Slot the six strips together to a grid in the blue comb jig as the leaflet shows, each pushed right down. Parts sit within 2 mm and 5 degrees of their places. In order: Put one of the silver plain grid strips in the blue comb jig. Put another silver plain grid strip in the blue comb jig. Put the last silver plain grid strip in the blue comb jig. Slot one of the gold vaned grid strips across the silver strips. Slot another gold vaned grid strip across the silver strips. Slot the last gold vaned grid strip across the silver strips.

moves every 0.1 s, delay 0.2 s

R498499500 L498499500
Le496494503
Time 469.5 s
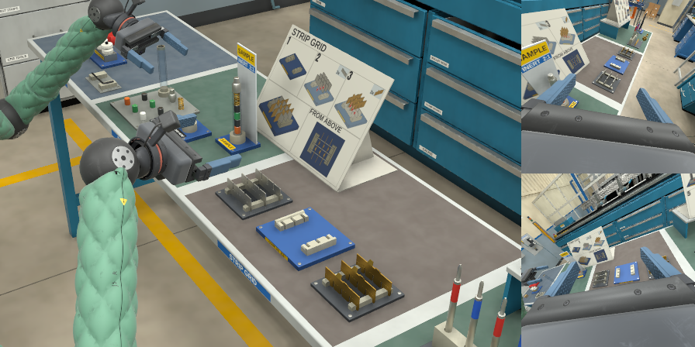C532 R488664534569518570566526429110e446733398 L452690676575536445440504420110e325759732

Le486482509
Le481474512
L498498501e479471512
Le482471510
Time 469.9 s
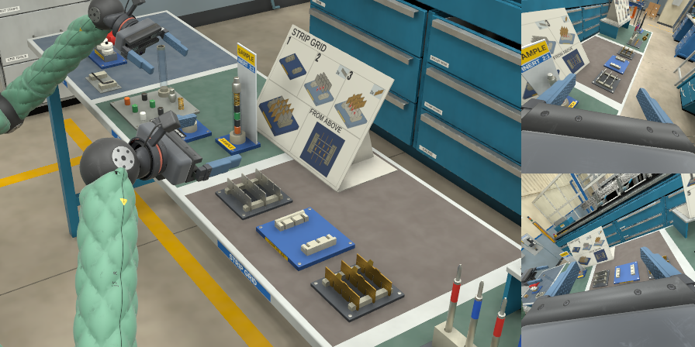C532 R488664534569519570566526429110e446733398 L452691676575537445440504420110e322755734

Le483472509
Le484473508
Le485473507
Le489474505
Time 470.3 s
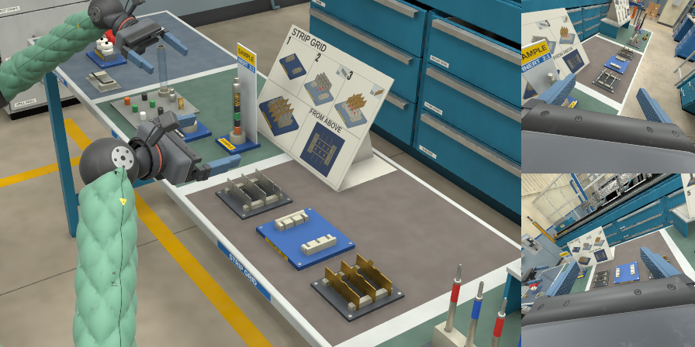C532 R487664534569519570566526429110e445733398 L452691676575537445440504420110e313742739

Le490476504
L499498500e490477504
Le492477503
Le491478503
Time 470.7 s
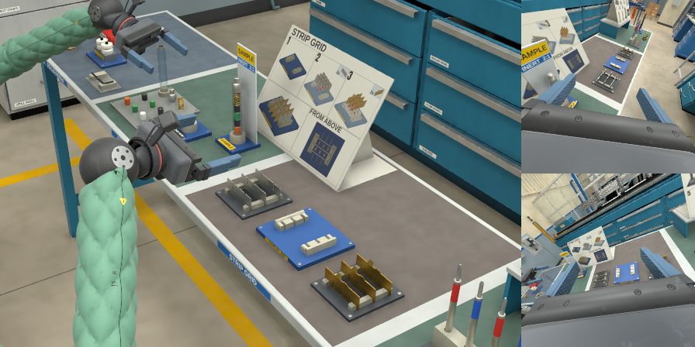C532 R487664534569519570566526429110e445733398 L452691676575537445440504420110e306730742

R499498499 Le493479502
Le496483501
hold
hold
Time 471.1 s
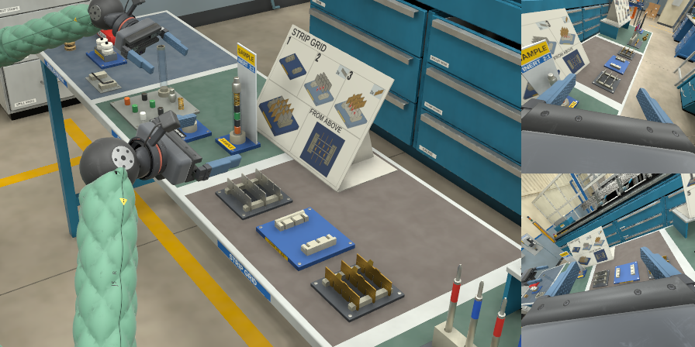C532 R488664534569519570566526429110e445733398 L452690676575536445440504420110e301720743

hold
hold
hold
L502504495501501501460
L507510490503502503460
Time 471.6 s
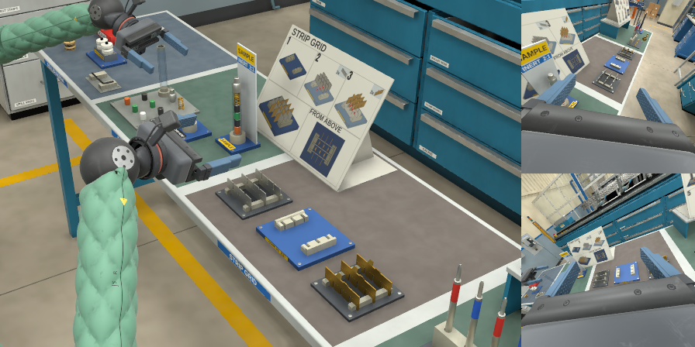C532 R488664534569519570566526429110e446733398 L452691676575537445440504420110e300718743

L516520481505504505460
L523528473507506507460
L527535468509507509460
L527535467509507510462e554501494
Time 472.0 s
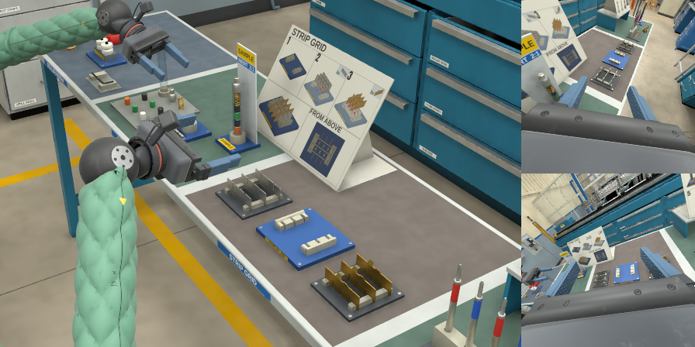C532 R487664534569519570566526429110e445733398 L457697670571543444436505423061e306718743

L526535467509507509500e553501492
L526535467509508509500e556501489
L526535468509508509500
L526534469509507509500
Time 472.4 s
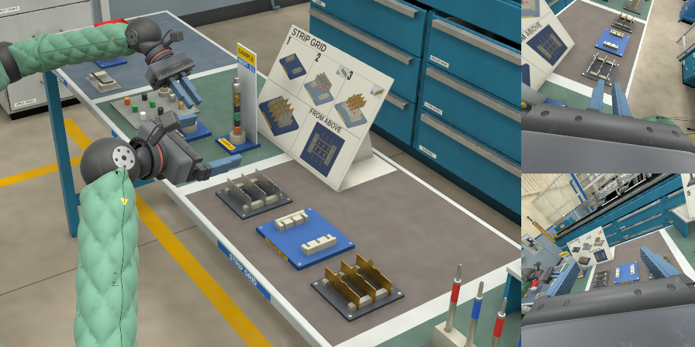C532 R488664534569519570566526429110e446733398 L469713656557560444427505432016e328719741

L526535469509507509500
L526534470509507509500
L525534470509507509500
L522531473508506507500
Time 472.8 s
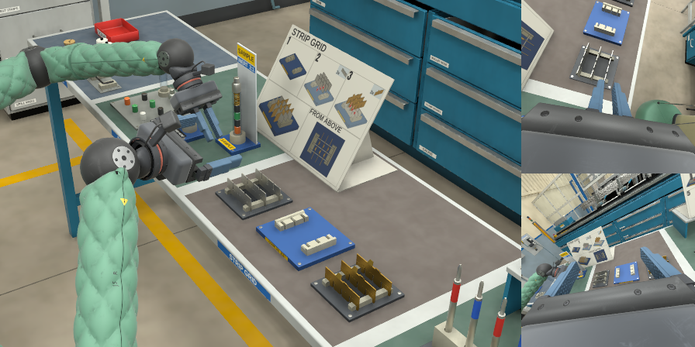C532 R488664533569519570565526429110e445733398 L481729642541574447419503441016e350720734

L514524481505503504500
L507516488502501502500
L502507496
hold
